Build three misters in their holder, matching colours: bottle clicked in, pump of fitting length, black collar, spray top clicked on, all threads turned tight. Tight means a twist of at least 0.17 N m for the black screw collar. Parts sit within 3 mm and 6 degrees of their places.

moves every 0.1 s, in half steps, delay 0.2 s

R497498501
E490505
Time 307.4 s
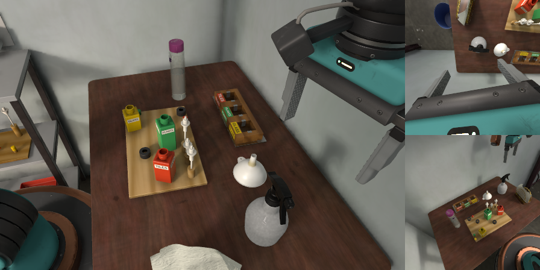C545 R538561307500600500447500585110

E465518
E432535
E401551
E385560
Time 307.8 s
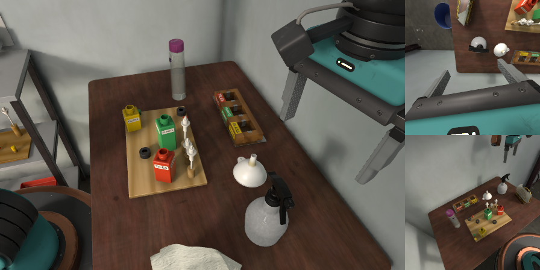C545 R538561307500600500447500585110

E387559
E408548
R497496501 E442530
hold
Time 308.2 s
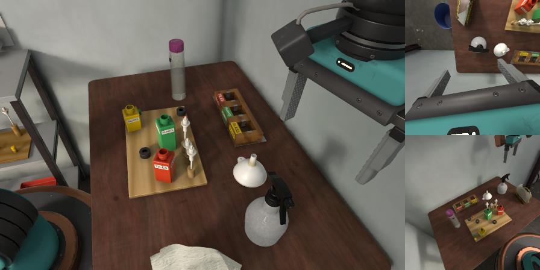C545 R538561307500600500448500585110

hold
hold
hold
hold
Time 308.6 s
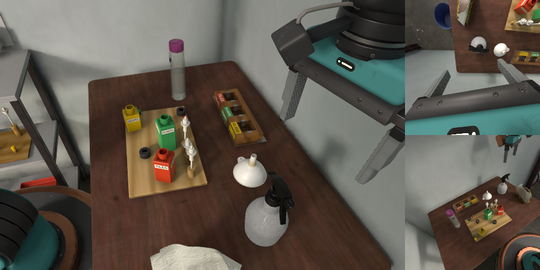C545 R538561307500600500447500585110

hold
R486500510500500500460
R475502522500500500460
R450508547500502500462
R430514567
R409518587500504500500
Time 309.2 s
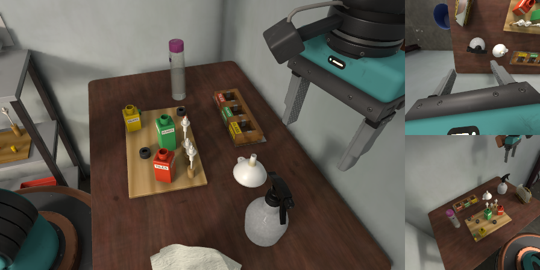C545 R536561309500600500448500585069

R396520598500506500500
R389520604500506500500
R388522604501506498500
R389522605501508498500
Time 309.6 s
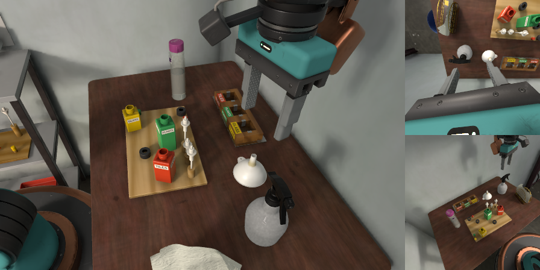C545 R521565324500600499450500587063

R390522606502508501500
R390522606502508501500
R390524605502508501500
R388522604502510501500
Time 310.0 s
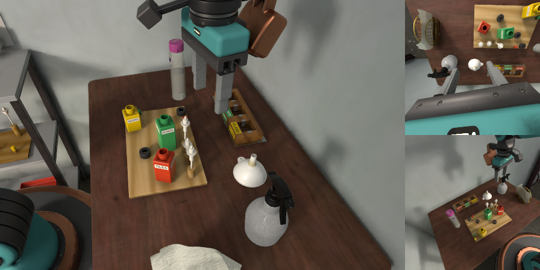C545 R502569342500600499454501589063

R389522606502510501500
R390522604502510501500
R390524605502508501500
R390524604502508501500
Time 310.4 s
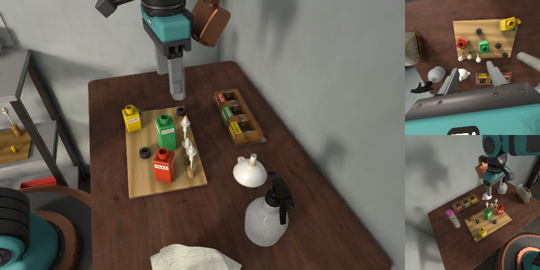C545 R483573360500600499459501591063

R389524605502508501500
R392528602
R396532598502506501500
R411536585
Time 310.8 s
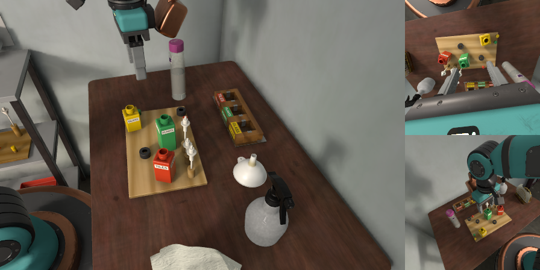C545 R464578378501600499463501593063

R428538569
R453536546
R473530526502502501500
R488518510
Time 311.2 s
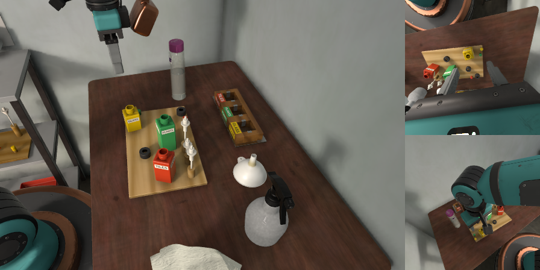C545 R450585392501600499465501594063

hold
hold
hold
hold
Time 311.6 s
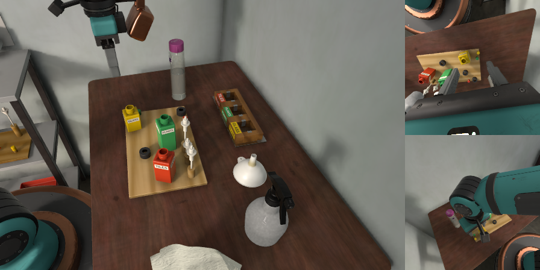C545 R448588394501600500466500594063

hold
hold
R498496499
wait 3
R502510494
R509526488502498501500
R519552477502494501500
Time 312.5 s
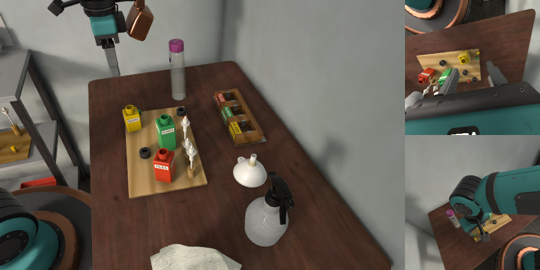C545 R448588394500600500466500594063

R526574469500492500500
R528592466500490500500
R528598466500490500500
R519594475500492500500
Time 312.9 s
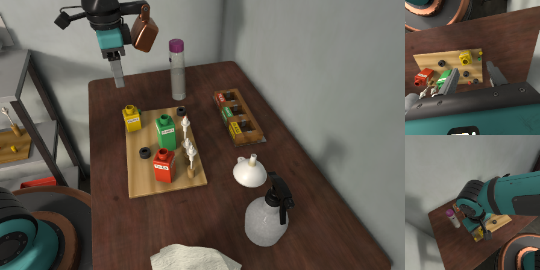C545 R450595391500600500463500593063

R511586485
R503570493
R499556497
R498540499
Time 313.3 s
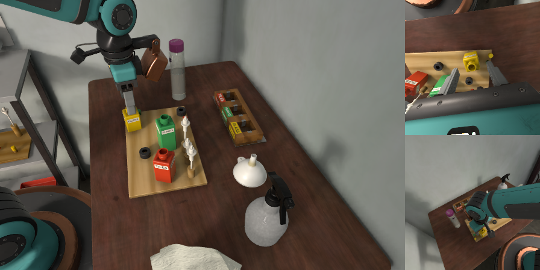C545 R454612387499600500459500591063

R498524499
R498512499
hold
hold
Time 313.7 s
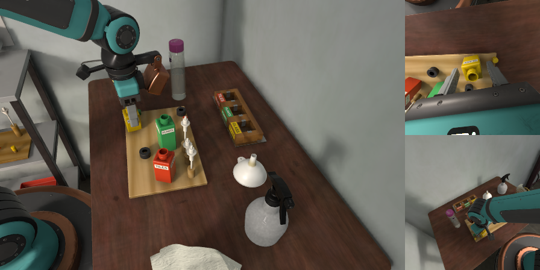C545 R454620387500600500459500591063

hold
R501498498500500500460
R501498498500500500460
R500498500500500500460
R498498499500500500462
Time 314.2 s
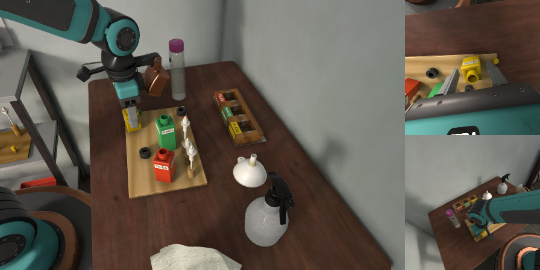C545 R454621387500600500459500591059

R498496499
R500486500
R506472501
R529458509
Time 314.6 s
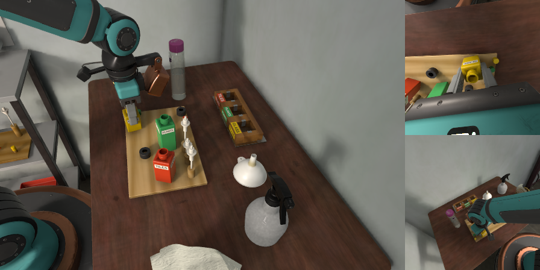C545 R454621387500600500459500591038

R557450515500502500500
R592454524500506500500
R618462525500508500500
R635472522501510498500
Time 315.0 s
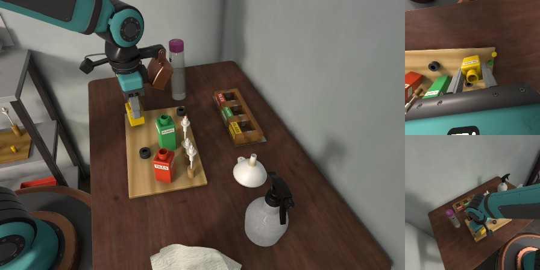C545 R459615388500600500459500591038

R641478516499510497500
R642484506499510497500
R643486497499510497500
R643488489501510498500
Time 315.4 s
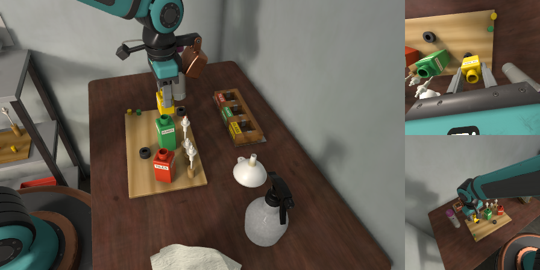C545 R480610392499600500464499593038

R643490481501512498500
R640494471501510498500
R635500465499510497500
R620508463
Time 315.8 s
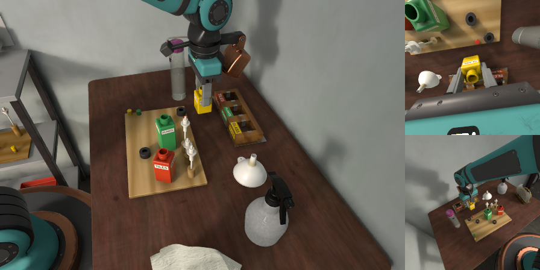C545 R505608391499600500470499595038

R599516466498506499500
R568520473
R538520483
R515514491
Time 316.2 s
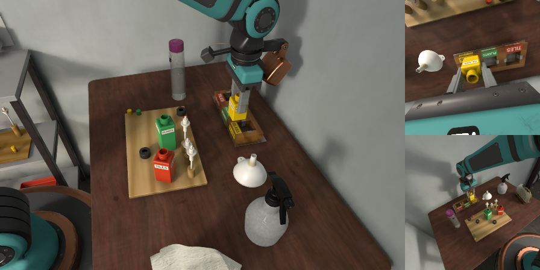C545 R527609385500600500474500597038

R503506497500500498500
hold
hold
hold
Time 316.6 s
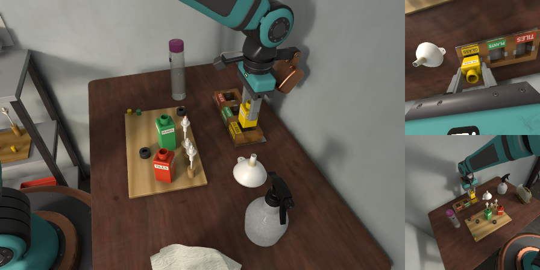C545 R532612383500600500475500597038

R500504500
R500512502
R500518502
R500520500
R498524500
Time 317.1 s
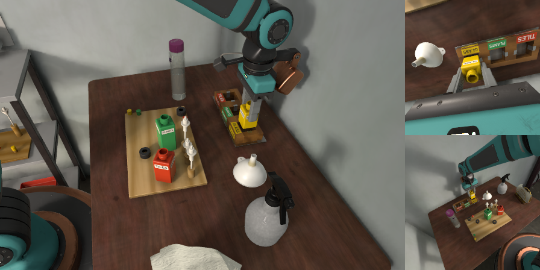C545 R532613383500600500475500597038

R498526500
R498524500
R498516500
R498510500
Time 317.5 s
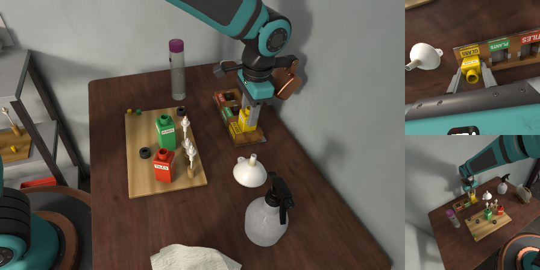C545 R532618383500600500475500597038

R498506500
R498504500
hold
hold
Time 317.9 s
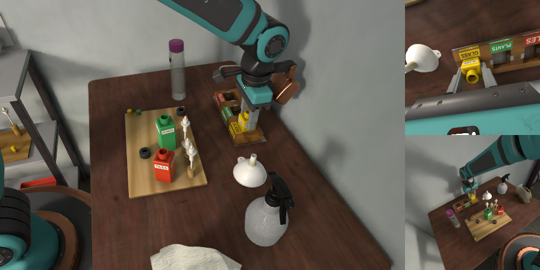C545 R532621383500600500475500597038

hold
R500506500
R500516500
R498522500
R498526500
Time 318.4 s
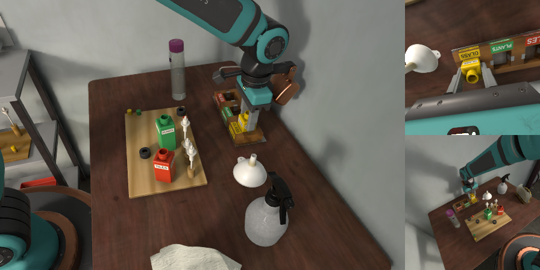C545 R532621383500600500475500597038

R498528500
R498530500
hold
hold
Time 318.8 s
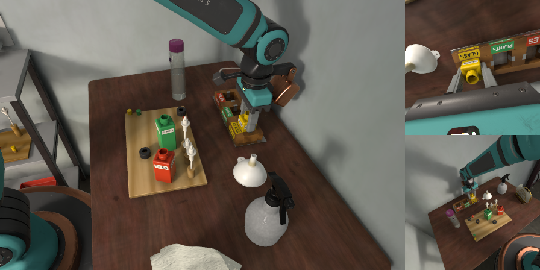C545 R532622383500600500475500597037

R498518500
R498508500
R498500500
R498496500
R498494500
hold
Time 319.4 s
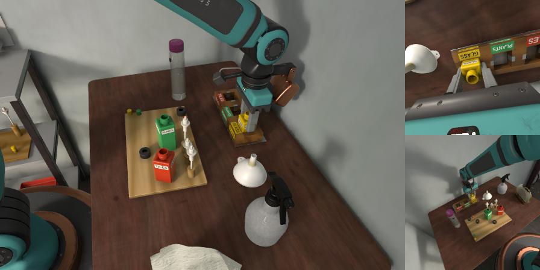C545 R532622383500600500475500597037

hold
R498494500500500500523
hold
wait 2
R498496500
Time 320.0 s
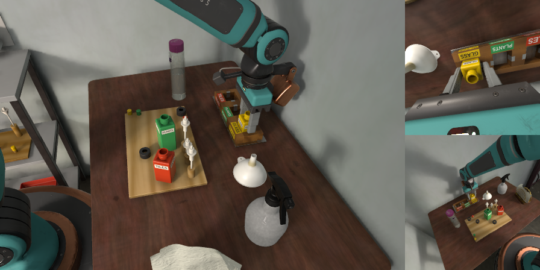C545 R532622383500600500475500597059

R498484500
R499466498
R499444498
R494426499
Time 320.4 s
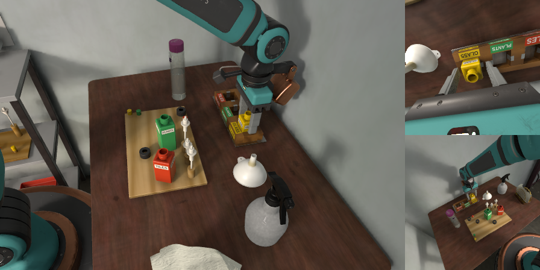C545 R532620383500600500475500597060

R473420493500498500500
R446422484500496500500
R409430475500492500500
R383438467500490500500
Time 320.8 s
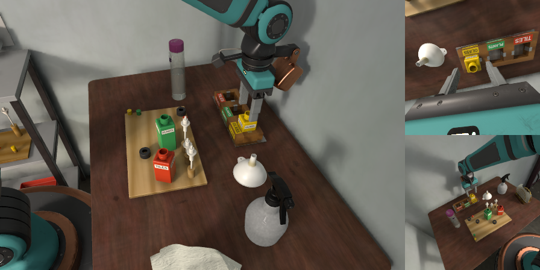C545 R529609383500600500475500597060

R363448462500488500500
R358456458500486500500
R358466457500486500500
R362474459500488500500
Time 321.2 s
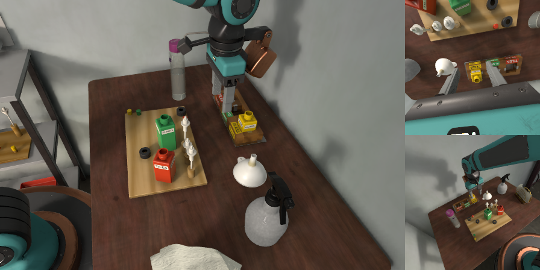C545 R510598377500600500469500595060

R374486465499490502500
R396498470499492502500
R430510481
R460516488
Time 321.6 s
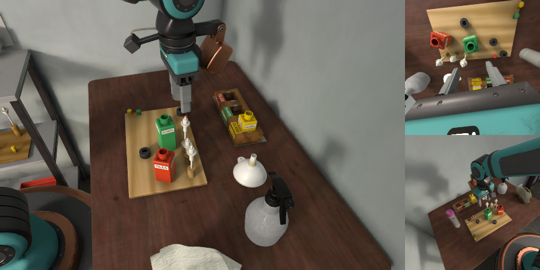C545 R487595370501600500462500593060

R481514494
hold
hold
hold
